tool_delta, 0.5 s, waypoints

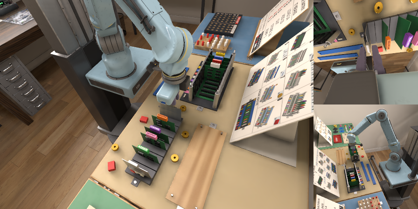R 13 428 390, 2 100 3, -47 3 -88, 14. Base. Camera 567, -9 76 65, 99 11 0

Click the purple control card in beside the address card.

R477600506500500500500
